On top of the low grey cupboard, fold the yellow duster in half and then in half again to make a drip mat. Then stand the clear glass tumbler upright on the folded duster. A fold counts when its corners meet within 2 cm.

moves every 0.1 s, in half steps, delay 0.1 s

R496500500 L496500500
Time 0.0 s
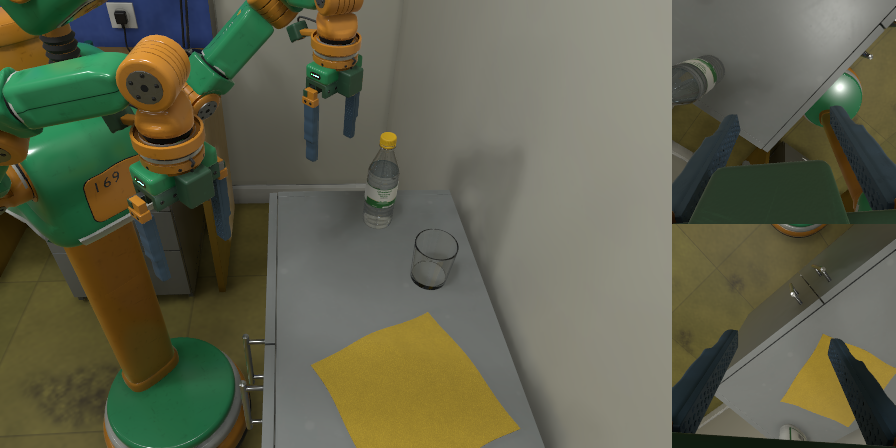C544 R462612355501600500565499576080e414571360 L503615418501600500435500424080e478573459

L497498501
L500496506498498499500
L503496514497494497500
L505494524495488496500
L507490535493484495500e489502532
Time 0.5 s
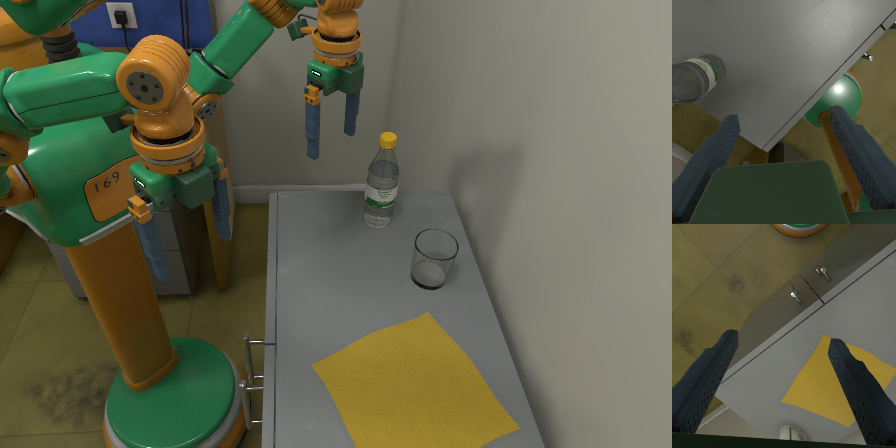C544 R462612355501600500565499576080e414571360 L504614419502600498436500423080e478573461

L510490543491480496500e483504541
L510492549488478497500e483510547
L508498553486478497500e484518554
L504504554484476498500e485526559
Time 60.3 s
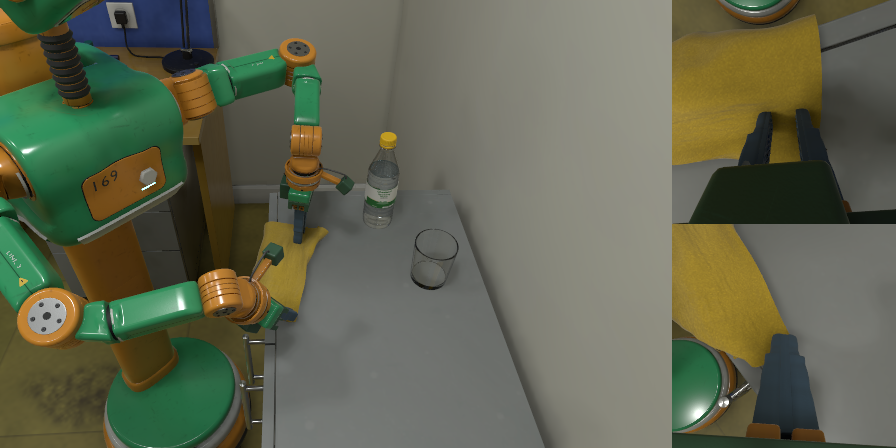C544 R490680382536581546578501437000e418634343 L491682431497600500514500599020e486611480

R530504458494510504500 L553504461497506477500
R528504459492514503500 L553502461495510474500
R523504460492518503500 L554502459495512474500
R520504463494520504500 L554502459495516476500
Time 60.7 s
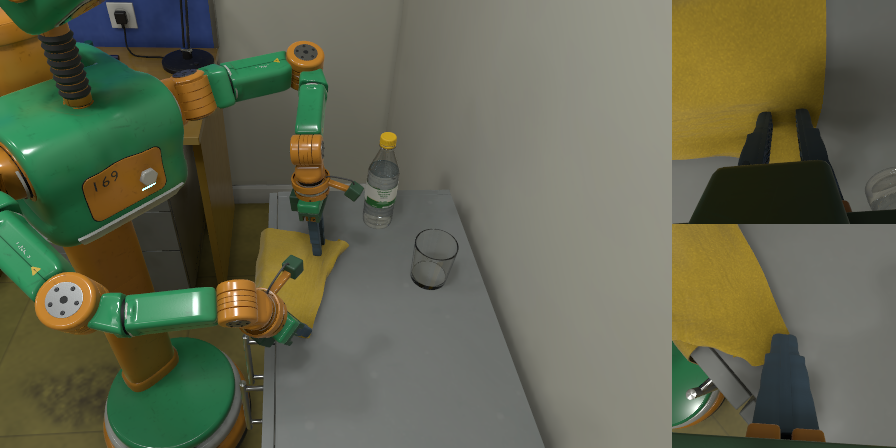C544 R497680374537584540573501432000e423630347 L502682423514599497519500598020e489609474

R514504465494520504500 L553504461494518478500
R511504468494522504500 L553504461493518480500
R510504470494524504500 L554504459493520480500
R508504469497526503500 L552504457491522481500
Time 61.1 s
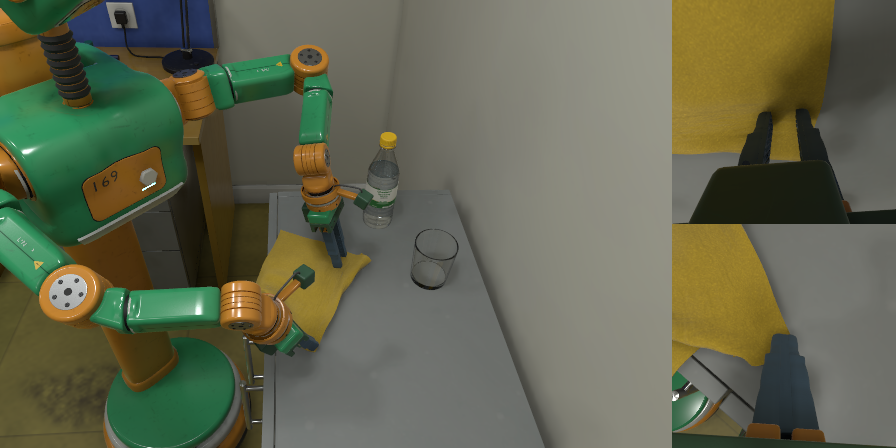C544 R499680368540586532562501422000e424628348 L513681415527596491531500595020e492609468

R508504471497526503500 L552504457491524481500
R505504472496526505500 L551504456492524484500
R504504474496528505500 L550504453492524484500
R504504476497528503500 L548506453491524485500
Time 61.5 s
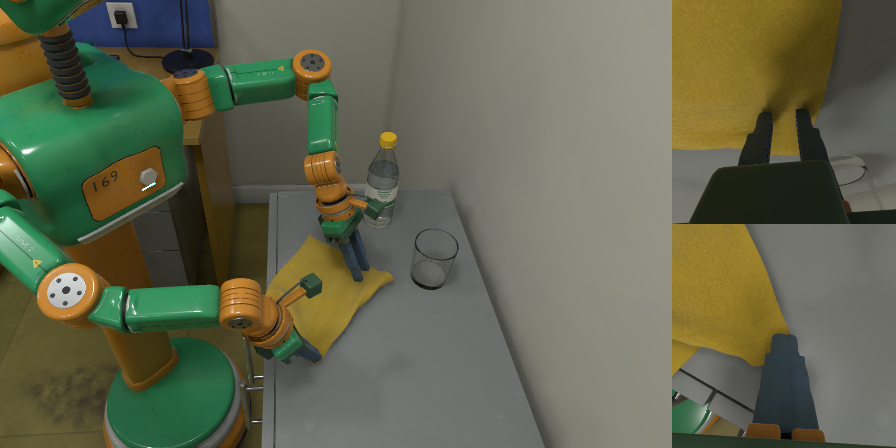C544 R501680362543588522545500411000e424627347 L524681405537591480548500588020e494609464

R504504476497528503500 L547506450490526487500
R503504477498528504500 L544506451490526487500e505502476
R503504477498528504500 L542506450490524487500
R502504479498526504500 L538506451491522490500
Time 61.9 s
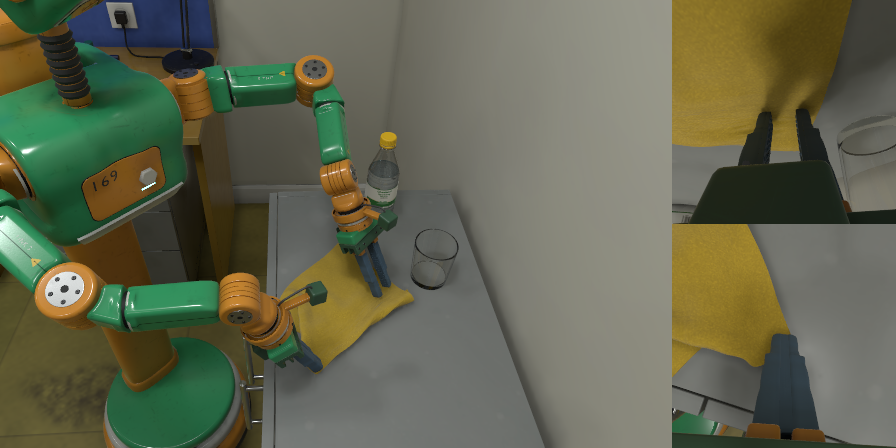C544 R502680357544589512527500404000e424626347 L533681395540586468563500578020e495610459

R501502483498522504500 L533506457492520492500
R499502487498518504500 L525506465493518495500
R499502491499514502500 L517506475495512496500
R500502494 L511506485497506497500
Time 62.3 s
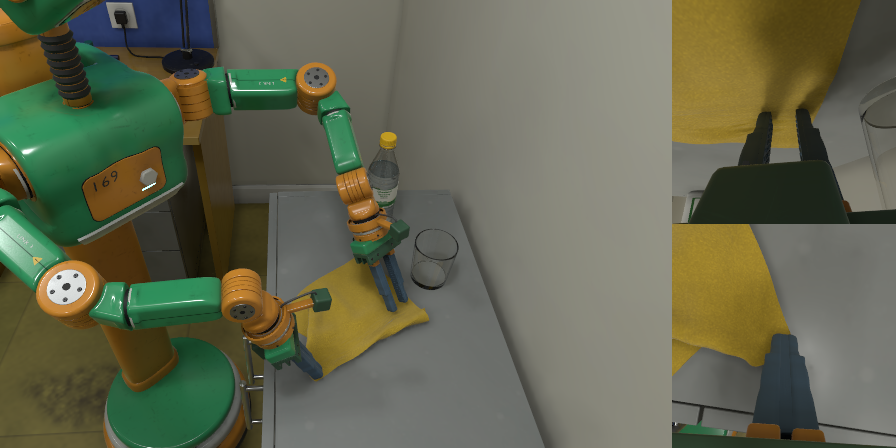C544 R502680355543590507515500401000e425626347 L538680389539583460571500570020e496611455

hold
hold
hold
L490490498503498503500
L477474497506494507495
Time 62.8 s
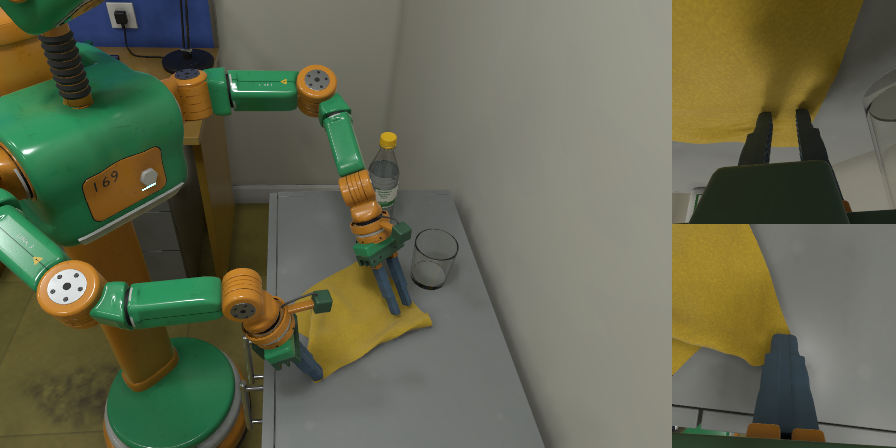C544 R502680354544590506513500401000e425626347 L539680388540582459572500569020e496611454

L453462494508492508497
L428460492510492508495
L411470491510492508500
L402480492509492510495
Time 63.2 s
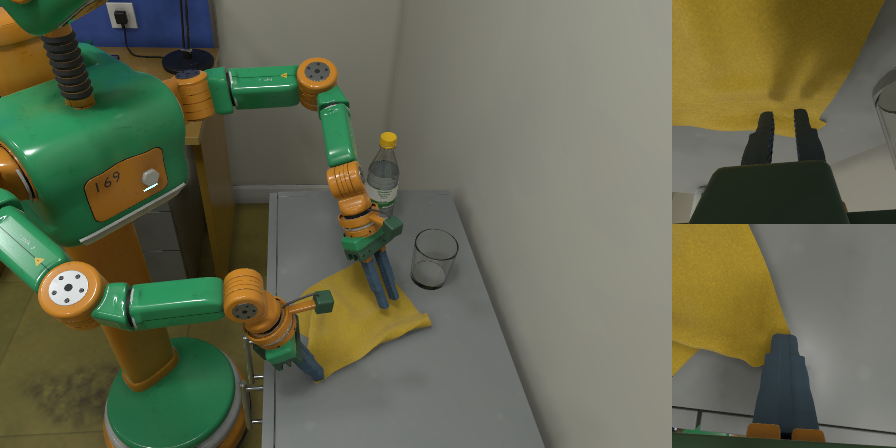C544 R502680354543590506513500401000e424626347 L531674386538586464569500572011e495607454

L400490491507492509500
L402498490507492509495e499482465
L409504491507492509500
L416508494507494509500
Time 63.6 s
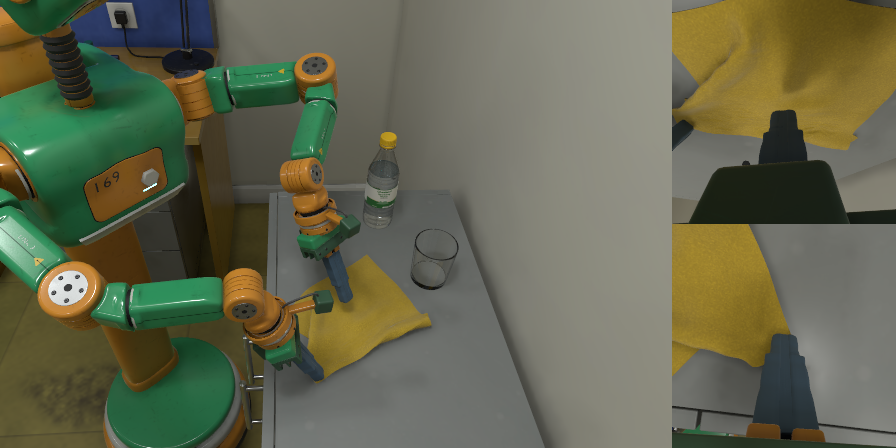C544 R502680354543590506513500401000e424626347 L511671384535589471564500576000e495603450

L424514495507494509500
L433518494507494509500
L446524495507494509500
L458528498505494509500
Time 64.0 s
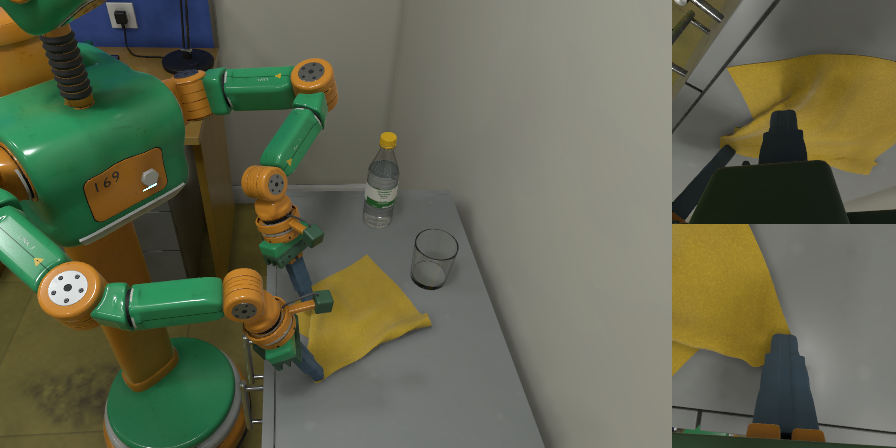C544 R502680354544590506513500401000e425626347 L496674383531592477561500580000e495602441

L475528498
L489528500
L497524501
L497516501
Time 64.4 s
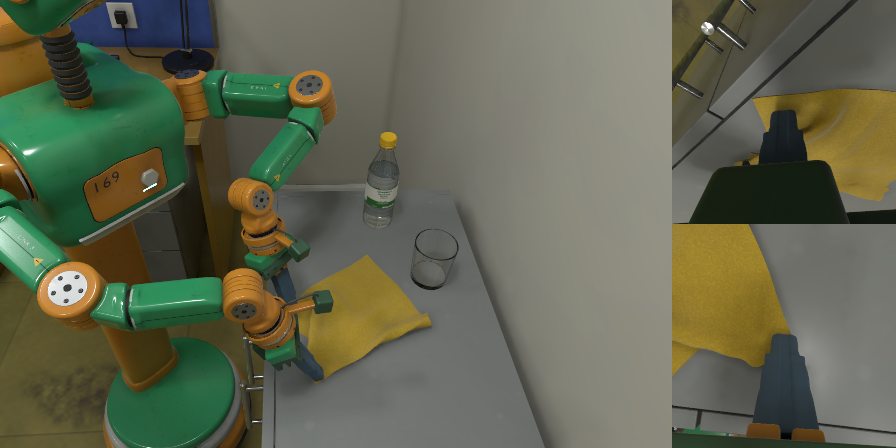C544 R502680354544590506513500401000e424626347 L490680382528594480558500581000e494606436

L490506504500506500500
L482506508502514501500
L478506511501520503500
L477506514499522502500
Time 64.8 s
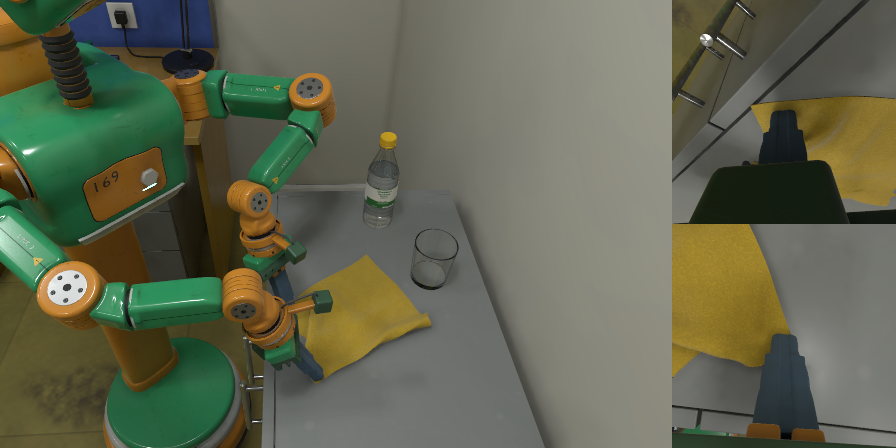C544 R502680354544590506513500401000e425626347 L489681383528594479562500579000e495606437

L475506513500522500500
L475506513502520501500
L478506511502518501500
L483506510501514503500
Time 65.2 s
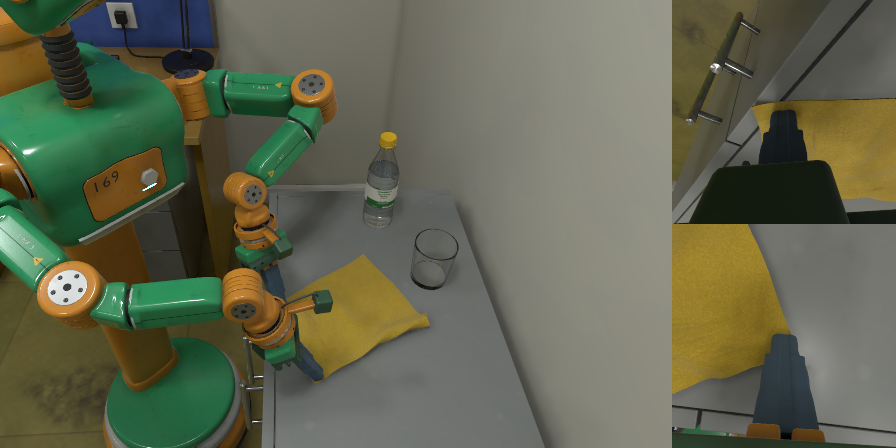C544 R502680354544590506513500401000e425626347 L484681385524594475573500568000e495606440

hold
hold
hold
hold
R497492501500496500500 L501496503500488500500
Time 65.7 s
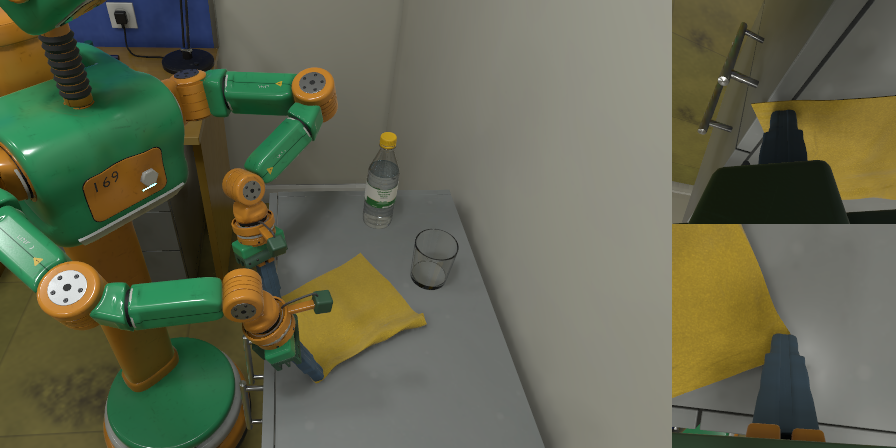C544 R502680354544590506513500401000e425626347 L483681386522594473577500564000e495606441

R497482503500490500500 L505484504501474498500
R497474503500488500500 L512476503499466497500
R494472504500486500510 L518474503499464497510
R491476505500486500507 L526476504499462497507
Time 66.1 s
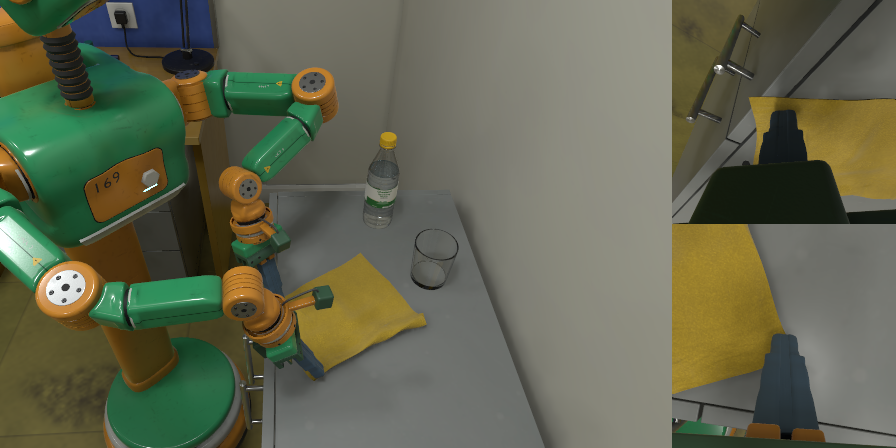C544 R502677355543590508518500402000e424624346 L484679387526594477567500575000e495605440

R491478507500486500510 L532478507499462497503e497484497
R492480508500488500500 L538480507499464497500
R492482508500488500509 L544480508499464497509
R492484510500486500500 L548482509499462497500
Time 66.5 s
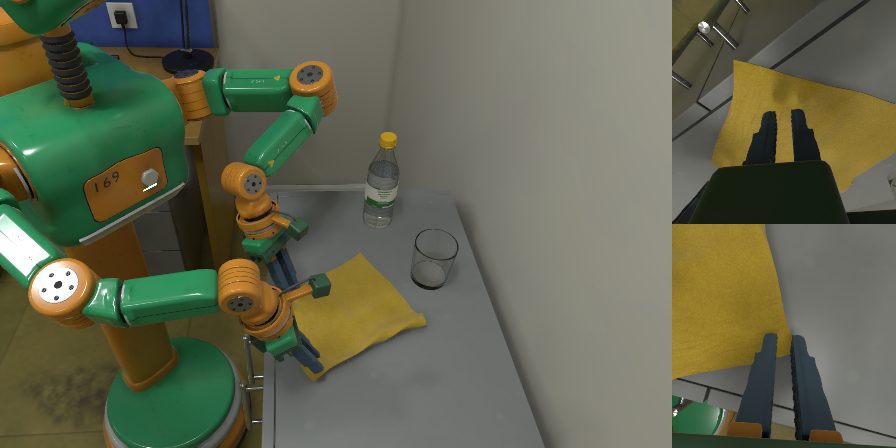C544 R501673356542590512527500404012e424622345 L491674388533593484544500590012e494602440

R489484511500486500508 L552484511500462496508
R489486511500486500500 L556486510500464496500
R489488511500486500508 L556488510500464496508
R489490511500486500500 L556490510502464496500
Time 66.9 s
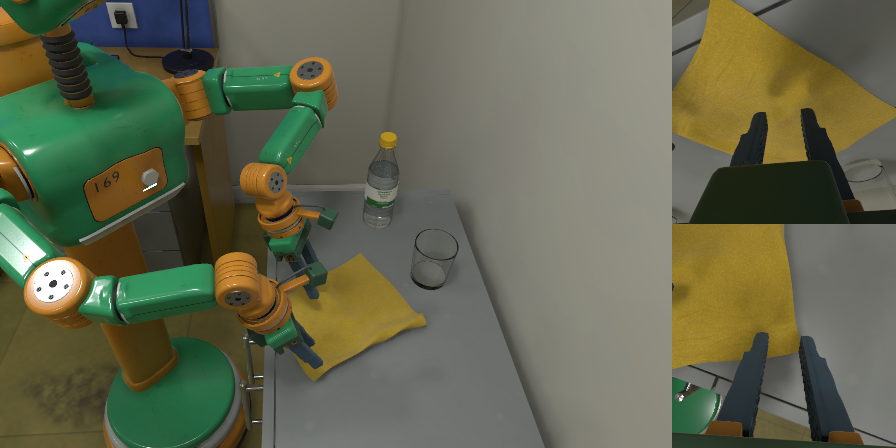C544 R499669358540590516538500408034e424620344 L504670390537593494516501599037e494601441

R489492511502488501507 L559492509502462496508
R489494511502488501500 L557492508500462496500
R489494511500486500503 L556494510500464496503
R489496511500486500500 L554494511500464494500
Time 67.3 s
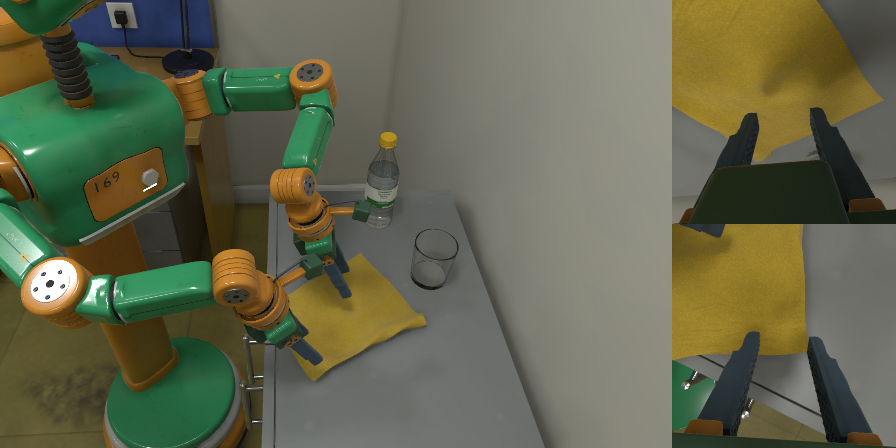C544 R498668360539590520545500411042e423620344 L514669392538592503492500600045e494601439

R489498511500486500500 L553496509502464494500
R490498509500486500500 L549498507502464496500
R490500509500486500500 L544498508502464496500
R491502507500488500500 L538500507500464494500
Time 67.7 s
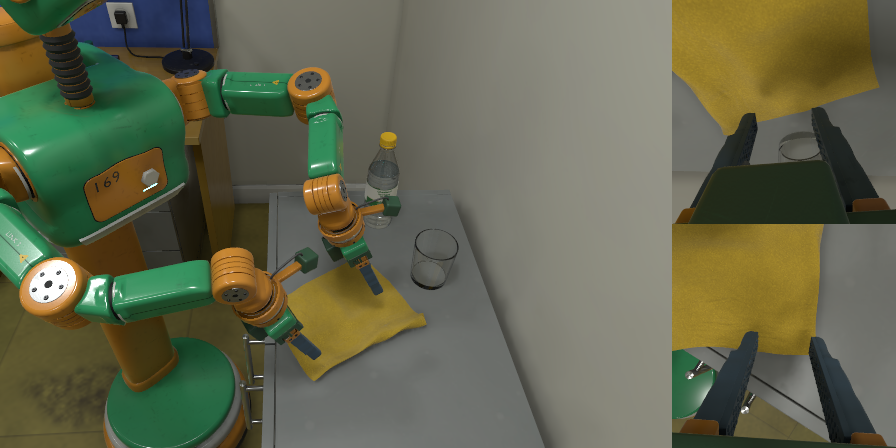C544 R497667362537590523554500416045e423620344 L526668394538592514465499594048e494603435

R492502508500488500500 L533502505500464494500
R493502506502488501500 L524504504502466494500
R494502504502488501500 L518504503502470496500
R493502501500492500500 L508502501501480498500
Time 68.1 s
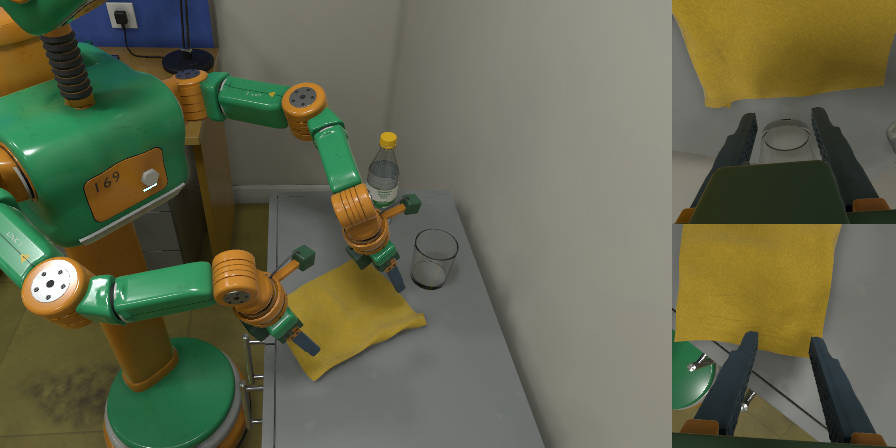C544 R496668363534590527562500421045e424620344 L533668396534591525442500582048e492606427

hold
hold
hold
R497500501
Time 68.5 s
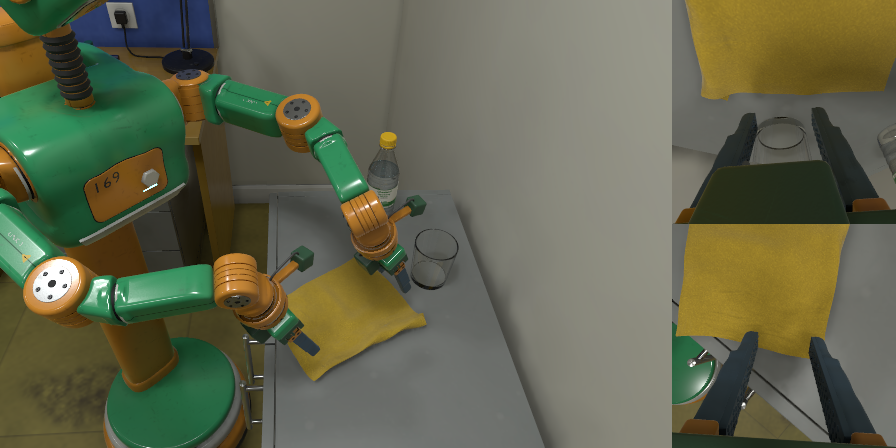C544 R495668363533590528565500424045e424620344 L535669395532590528435500576048e490608423

hold
L495498502
hold
hold
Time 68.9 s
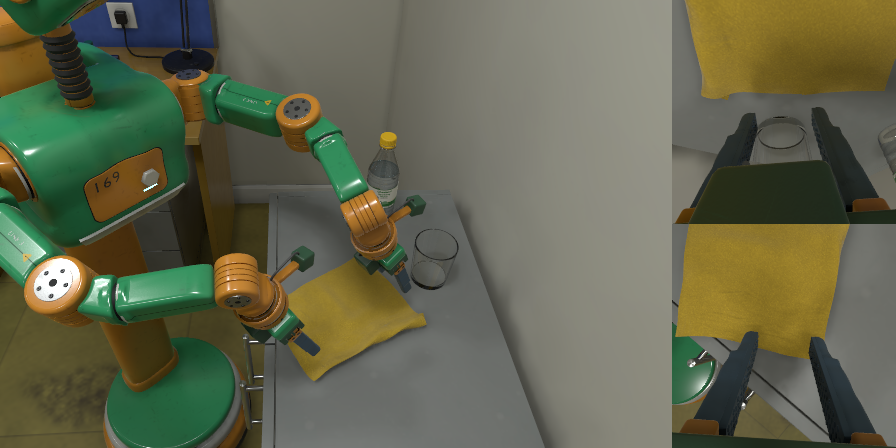C544 R496668363533590528564500424045e424620345 L535669396533590528435500576048e490608423

hold
R495520502500510500500 L497520501501510498500
R494540504500520500500 L499538497502518496500
R494546504501518498500 L499544497502516496500
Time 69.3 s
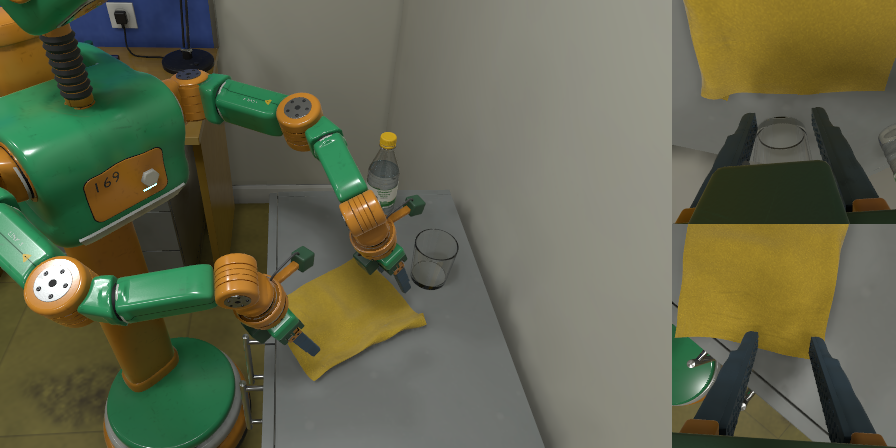C544 R495671363534590527561500421045e423622344 L535671395535590527439500579048e491609425

R495540502501512498500e494518498 L498540499501510498500e497516492
R496532500500506500500e497526507 L497532501
R496526500e501522509 L497524501501502498500
R495520502 L496518500
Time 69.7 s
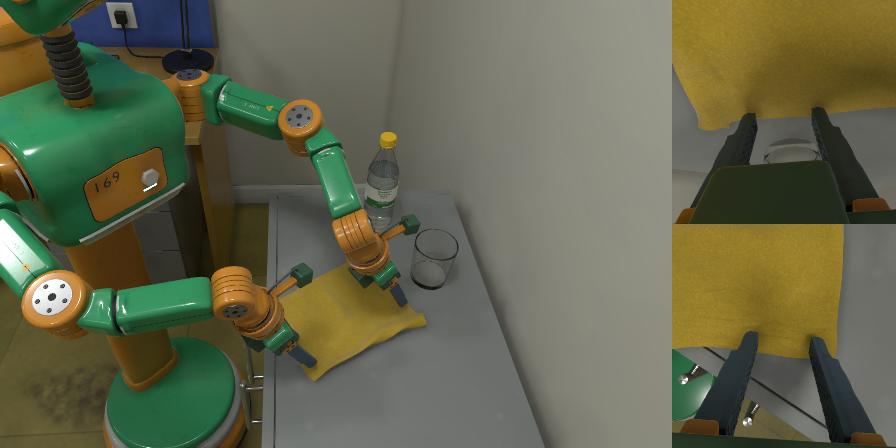C544 R495678364537590524555500416045e422626344 L535678395537589525444500583048e491611424

R496512500 L496512500
hold
R498506499
hold
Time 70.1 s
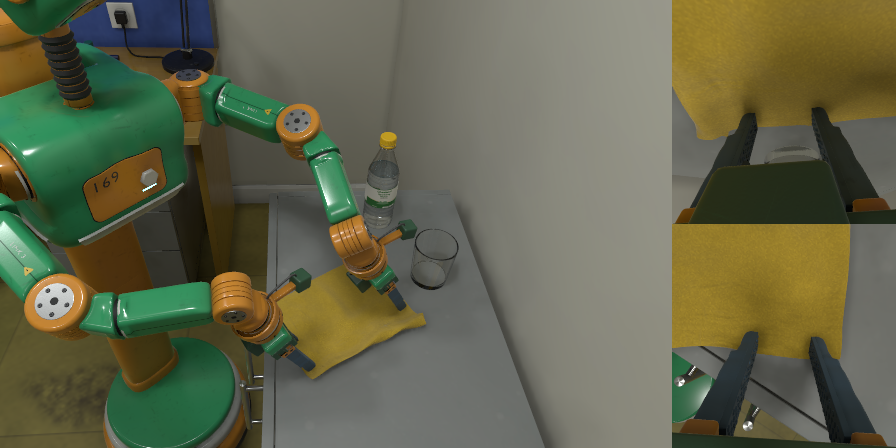C544 R495680364537590524554500416045e422628344 L535680395539589525444501583048e490613423

hold
R500506500500500500490 L497506501502500501490
R500506500501500498490 L497506501502500501490
R498506499502500496490 L499508502503500499490
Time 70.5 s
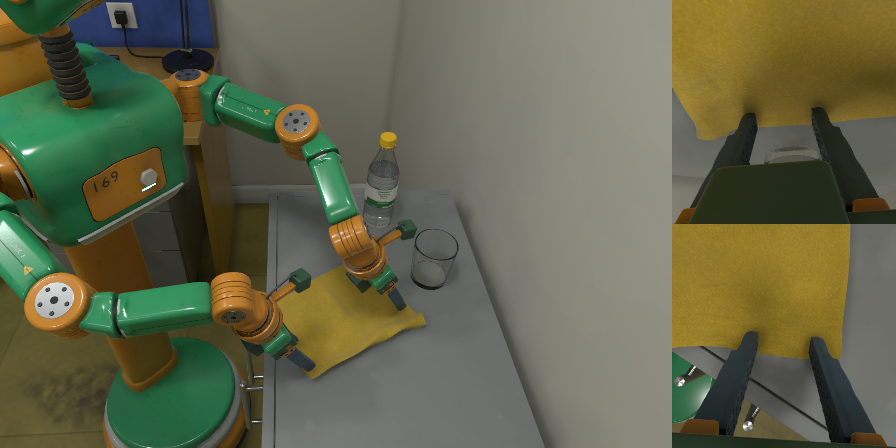C544 R495680364537590524555500416036e421628344 L535680395539588526444500583039e490613423

R498508499503500497490 L499508502503500499490
R500508500503500499490 L499508502503500499490
R499508502503500499490 L499508502503500499490
R499508502500500500490 L499508502500500500490
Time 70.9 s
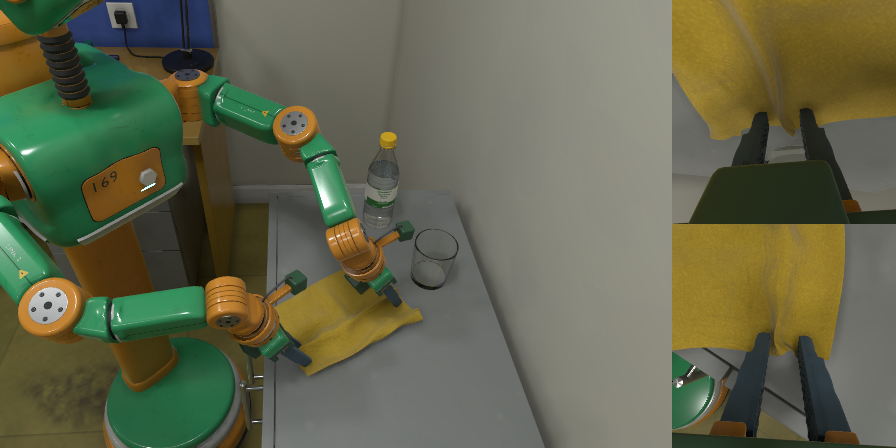C544 R495680364540588526554500416024e420629343 L535680395540587527444501583027e490613422

R499508502498500504492 L498508504498500504491
R499508502498500506493 L498508504498500506491
R499508502498500506497 L500508504498500504495
hold
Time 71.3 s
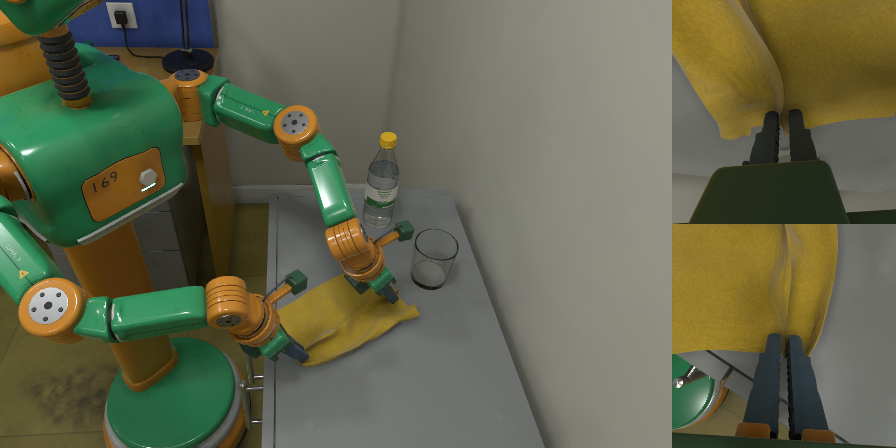C544 R495680364539588525554500416005e420629343 L535680395540588526444501583008e490613423

L501506503501500503497
hold
hold
R500488500498500504500 L501488503499500502500
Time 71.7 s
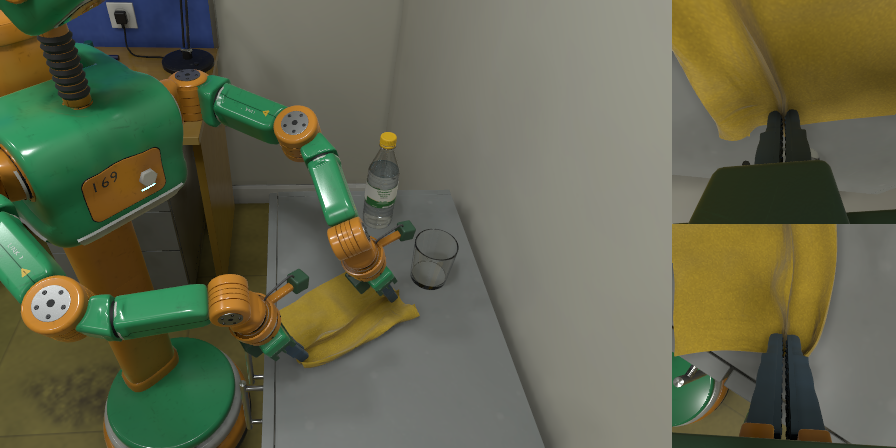C544 R495680364538589525554500416002e421628344 L535680395539588526444500583002e490613423

R498468499 L501468503498500504500
R498444499 L501446503497500501509
R496430500500502500500 L498430504
R495426502 L501424503500502500500
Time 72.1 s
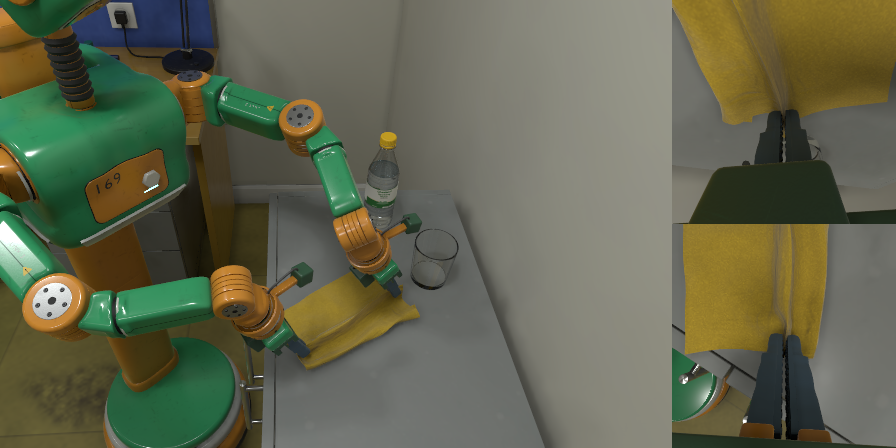C544 R495673363537590524554500416002e422623343 L536673395538589525444501583003e491608426

R497426501500502500500 L504424500
R504428502500504500500 L512428498503504499500
R508432501500506500500 L514432497501504498500
R510442502500506500500 L516442498501504498500
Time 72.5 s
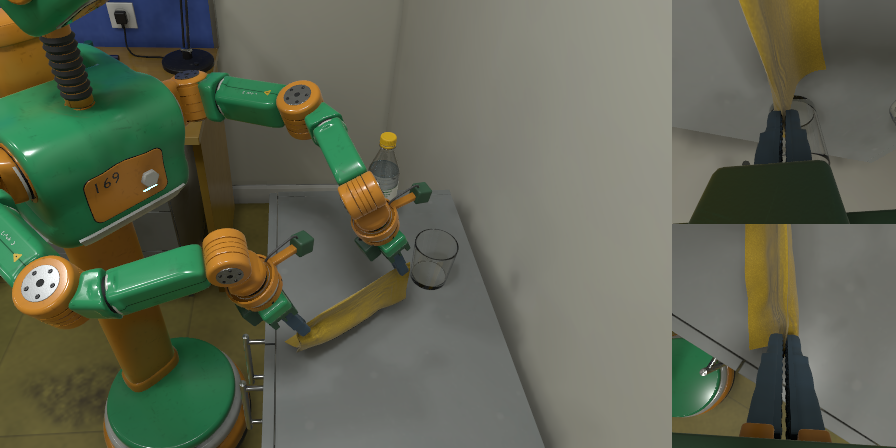C544 R495659364537590523553500415002e423617343 L537659395538589524446500584003e490603425

R509456504500504500500 L516456498501504498500
R503476503 L509476499501504498500
hold
L497498501
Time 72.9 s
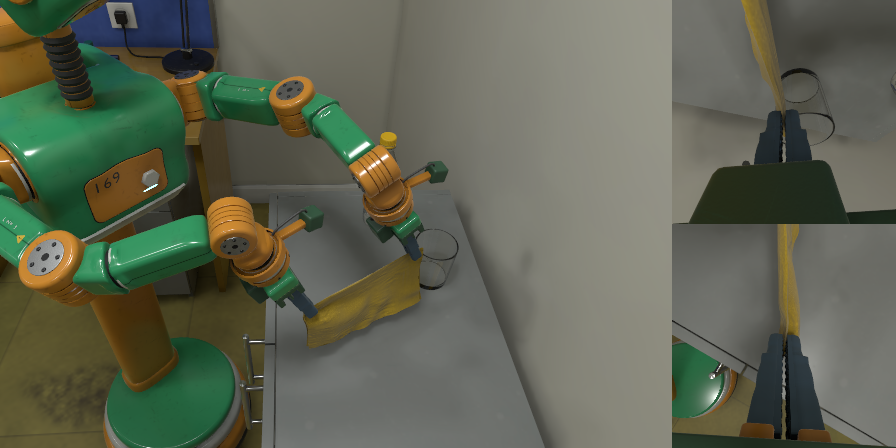C544 R498650364537590522550500414002e426611346 L540650394539589523448500586003e488600422

hold
hold
hold
hold
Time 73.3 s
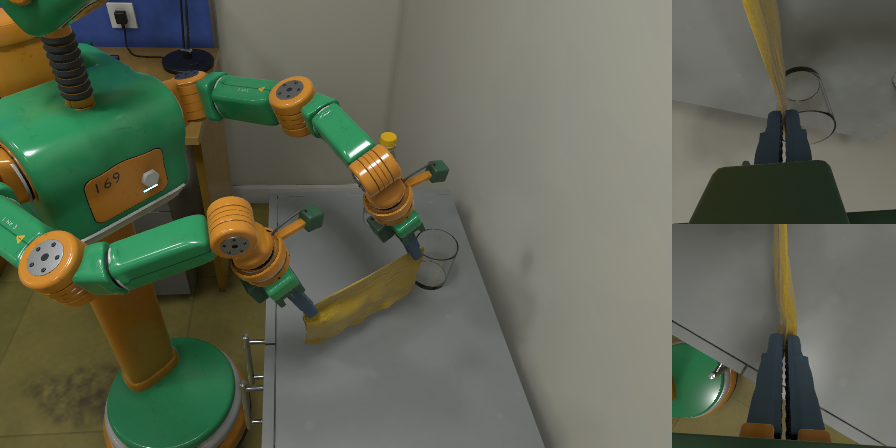C544 R498650364538590522550500414002e426611346 L541650394539589523449500586003e488600422

hold
hold
R494498500
hold
